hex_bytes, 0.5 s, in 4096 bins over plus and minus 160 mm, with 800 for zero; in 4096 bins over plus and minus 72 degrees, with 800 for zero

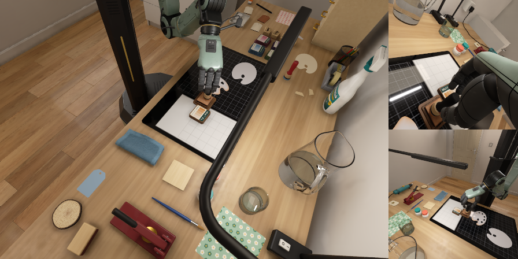R 95 531 526, 0 100 -6, -2 -6 -100, 40, tips 20 27 149, 27 86 150, 5 86 150, -16 86 145. Camera 641, 6 85 52, 100 -6 0

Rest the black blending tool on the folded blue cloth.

8027FA83E80A805800BB380183F8007FD7BE8068007BE7FF8007CC800
